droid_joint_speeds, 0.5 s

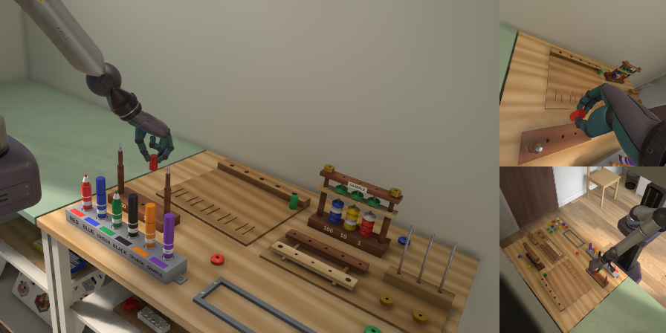R joints -53 50 -42 117 50 -1 11, 512 66 151, 1 1 -100, 85 -52 1, 12, tips 15 35 123, 24 63 125, 6 62 124, -10 43 56, -22 42 51. Torso joints 761. Base. Camera -161 -701 616, 75 51 -42, 60 -79 11

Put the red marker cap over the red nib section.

[-0.85, -0.13, -0.30, 0.51, 0.22, -0.01, 0.17, 1.00, 0.000, 0.009, -0.006, -0.002, -0.002, -0.002, 0.000, -0.003, 0.000, 0.000, 0.000, 0.000, 0.000, 0.000, 0.000, 0.000, 0.000, 0.000, 0.000]
